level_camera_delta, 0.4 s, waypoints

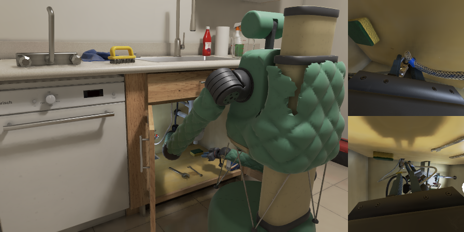R 236 813 1760, -62 38 68, -63 27 -73, 20. L 43 872 1950, 25 84 49, -94 34 -9, 25. Base. Camera 906, 0 28 96, 100 -1 0

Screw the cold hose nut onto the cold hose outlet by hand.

R500501500500500500500 L501501500507502436484 B500500500
